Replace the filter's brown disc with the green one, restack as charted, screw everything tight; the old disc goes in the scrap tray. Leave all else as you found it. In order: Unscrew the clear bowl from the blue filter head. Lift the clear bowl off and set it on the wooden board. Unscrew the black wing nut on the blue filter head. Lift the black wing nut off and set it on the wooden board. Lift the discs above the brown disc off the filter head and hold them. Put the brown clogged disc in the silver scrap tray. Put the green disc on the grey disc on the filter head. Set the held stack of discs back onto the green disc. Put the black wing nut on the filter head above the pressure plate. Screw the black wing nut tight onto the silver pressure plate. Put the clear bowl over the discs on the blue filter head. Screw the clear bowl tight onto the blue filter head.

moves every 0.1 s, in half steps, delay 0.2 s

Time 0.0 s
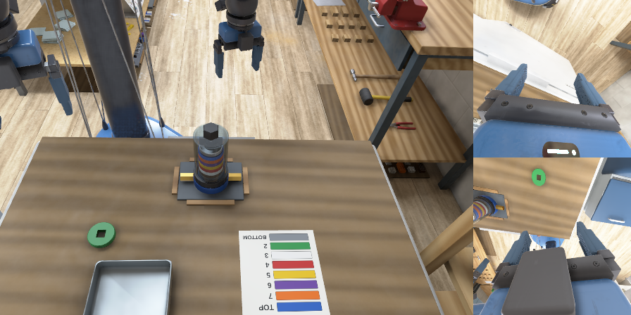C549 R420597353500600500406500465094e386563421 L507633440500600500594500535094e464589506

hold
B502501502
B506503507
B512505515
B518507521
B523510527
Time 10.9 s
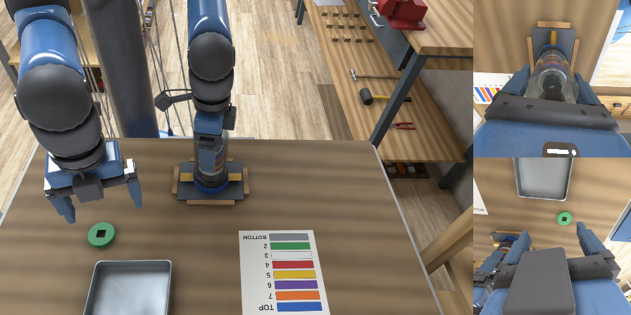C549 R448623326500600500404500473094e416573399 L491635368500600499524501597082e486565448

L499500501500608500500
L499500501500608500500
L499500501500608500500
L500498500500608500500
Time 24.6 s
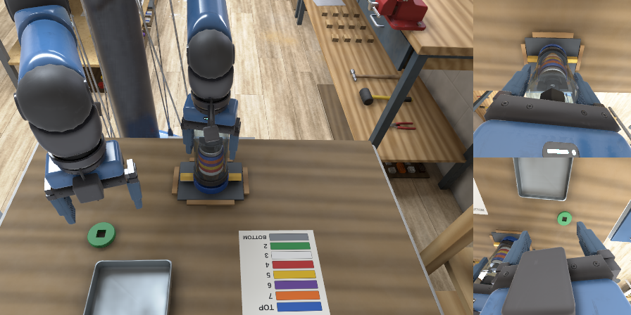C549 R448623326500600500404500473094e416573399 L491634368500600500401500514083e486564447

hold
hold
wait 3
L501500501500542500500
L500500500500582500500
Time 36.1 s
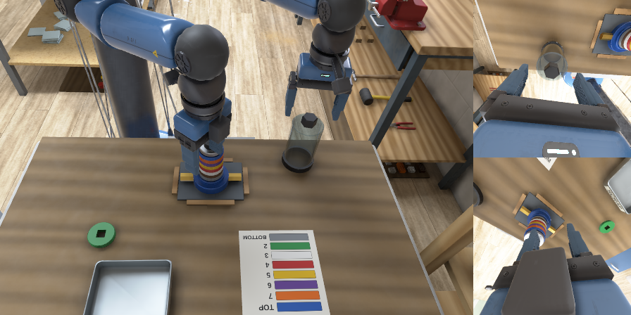C549 R490624355499600500436500423057e431573410 L545621384501600501401501511090e508567456

R454496571
R427500545
R423500509
R451500466
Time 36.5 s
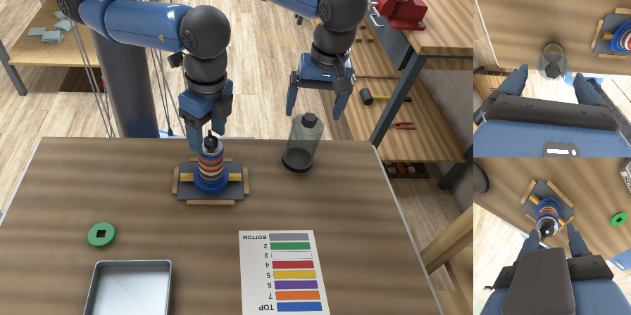C549 R487624368500600499437500422058e428578418 L545620385501600500401501511090e509567456

R489502436
R536500430
R568500444
R574498482
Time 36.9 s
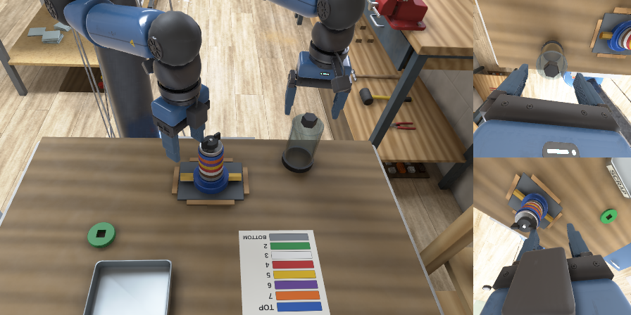C549 R479624360500600500437500422058e423580417 L545620385501600500401501511090e509567456

R557498526
R518496560
R477496574
R440498559
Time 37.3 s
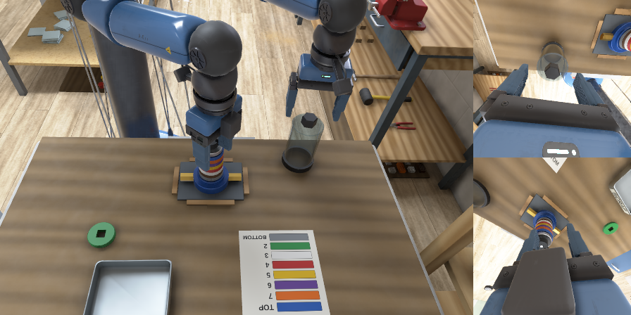C549 R493624358500600500437500422058e434572411 L545621384501600501401501511090e508567456

R421500530500498500500
R435500487
R466500450
R515500431
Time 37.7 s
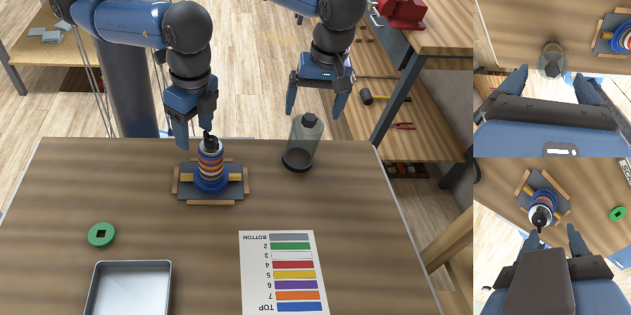C549 R481624368500600499438500422058e424581421 L545620385501600500401501511090e509567456

R553500433
R573500464
R572498500
R540496542
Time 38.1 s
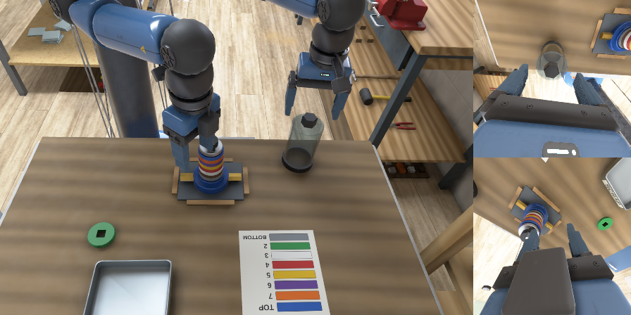C549 R485624355500600500437500422058e428576413 L545620385501600500401501511090e508567456

R500496569
R456498570500498500500
R427498550
R426500512
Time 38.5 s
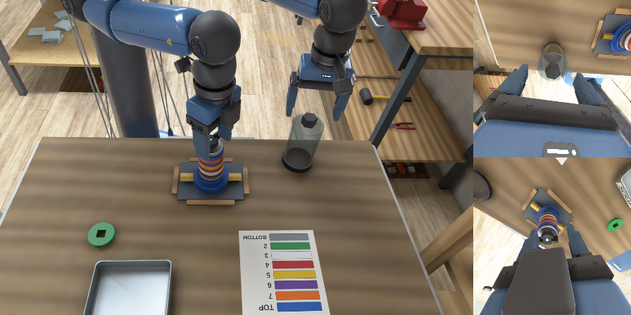C549 R491623364500600499438499422058e432575415 L545621385501600501401501511090e509567456

R446502469
R489502439
R533500427
R565498447
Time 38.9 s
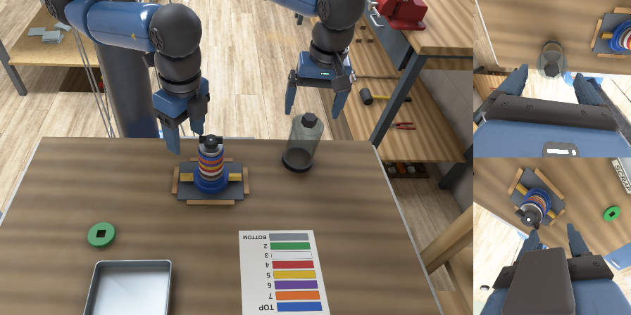C549 R478623364500600500438500421058e422581420 L545620385501600500401501511090e509567456

R578498478
R559498524
R524496557499500499500
R477498572
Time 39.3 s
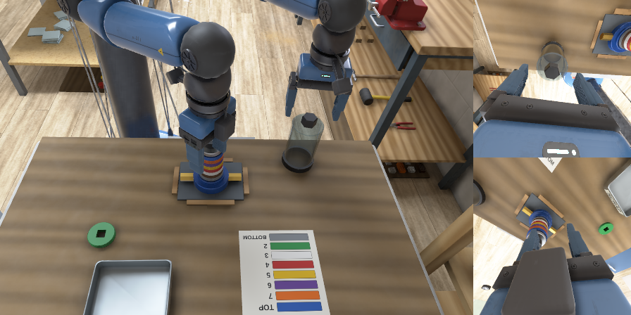C549 R492624355499600500438500421057e433572410 L545621384501600501401501511090e508567456

R449500565499502499500
R476508536500514500500
R520514506501528499460
R527512494503536500460
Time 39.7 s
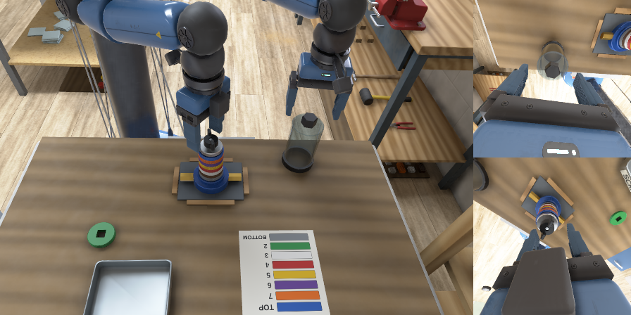C549 R487624369500600499437499423058e428579419 L545620385501600500401501511090e509567456

R513506496501534501460
R504502499500520500500
R499498501500506500471
hold
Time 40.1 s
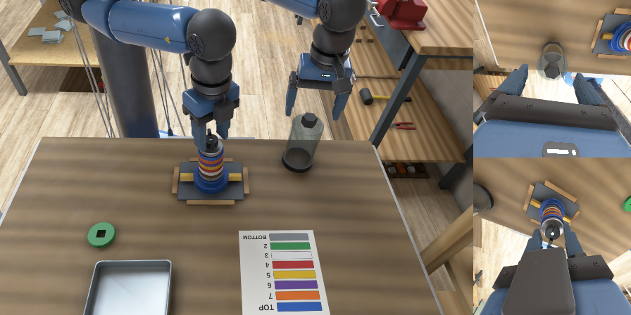C549 R491626368500600500420500440038e430577418 L545621385501600501401501511090e508567456

hold
R498496504500500500500
hold
hold
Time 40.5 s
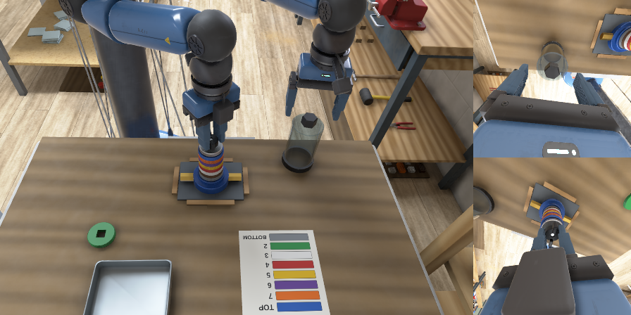C549 R491626368500600500419500441027e430577418 L545620385501600501401501511090e509567456

R498496504500462500500
R498496504500424500500
R497496503500410500500
R497496503500410500500 L496498501497500500486
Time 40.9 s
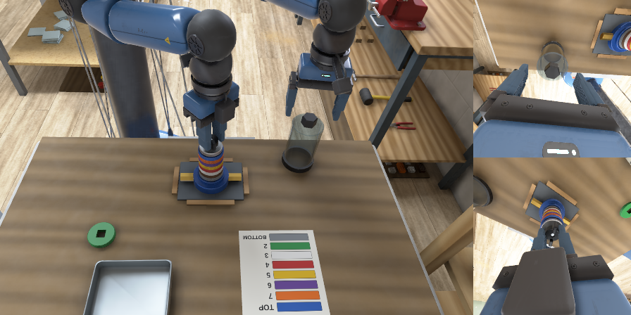C549 R491626368500600500432500427027e430577418 L545620385501600501401501511090e509567456

R497496503500410500500 L479496498490500501500
R497496503500410500500 L458494496483502502500
R496496501500410500500 L436494494476502504500
R497496500500412500500 L424494492470502506500
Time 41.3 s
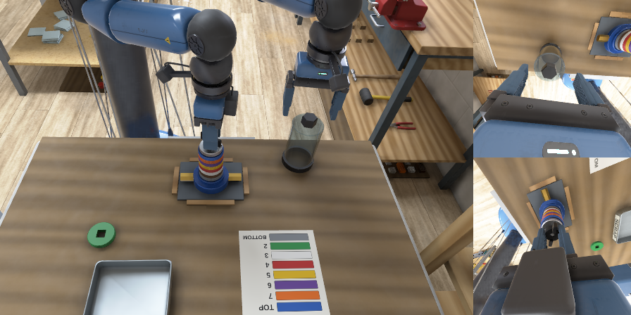C549 R491626368500600500494500400027e430577418 L542620384501600495401501512090e507568458

R497496500500412500500 L420496491466502508500
R497494500499418499500 L421498492464502506500
R497480500499450499500 L424504492466502505500
R496470498500482500500 L425514491466502505500
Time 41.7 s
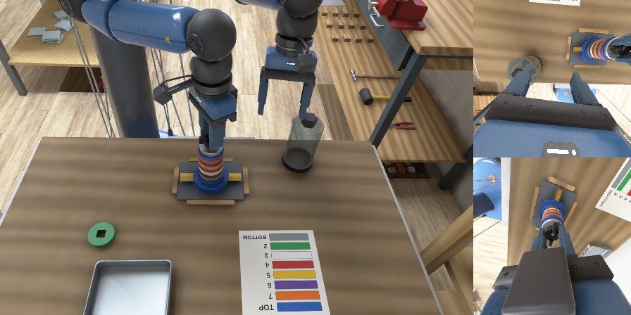C549 R491626368500600500557500418027e430577418 L526619382496596472401500513076e499578469

R486476500500498500500 L422526491467502506500
R472492505500504500500 L415538492467502506500
R450516511500506500500 L418548492466502505500
R432536515500506500500 L428552494469502505500
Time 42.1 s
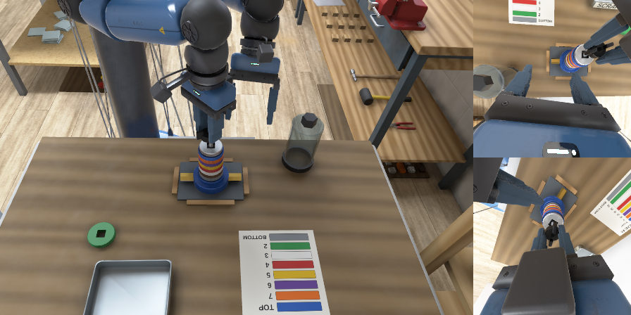C549 R489621368501600500568499427027e429578418 L508623380492585449401500515076e490585484

R422546516500508500500 L444544496476502504500
R416548516499508501500 L462532498483502502500
R415548515499508501500 L480518499490500501500
R416548516500508500500
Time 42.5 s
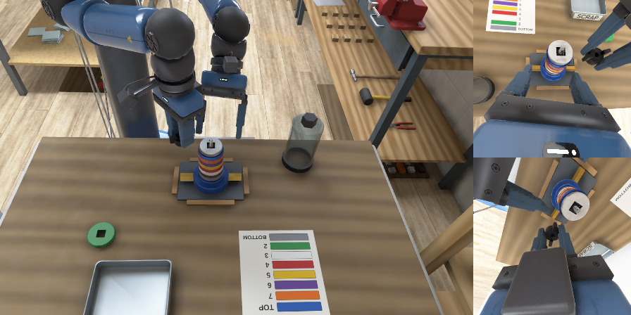C549 R474629372501600500564499423027e418584425 L494633379490573432401501516076e485588496

R416548516501508501500
R417550518501508501500
R427554516500506500500
R442556511497506500500
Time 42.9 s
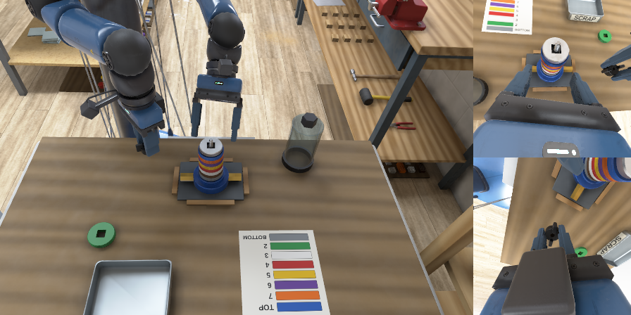C549 R455640375500600500560500420027e405588435 L492635379490571430401501515076e484589498

R464550506499504501500
R486542502
R499524501
hold
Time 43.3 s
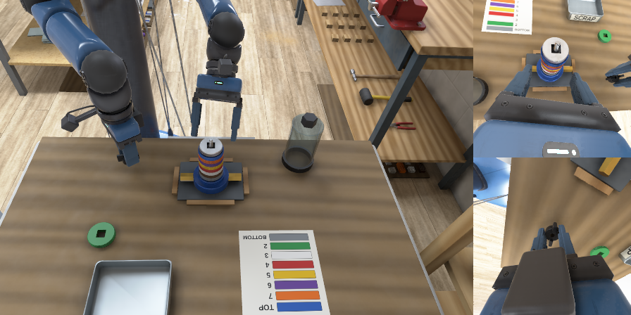C549 R444651377500600500557500418027e397589442 L492635379490571430401501515076e484589498

hold
R500498500
hold
hold
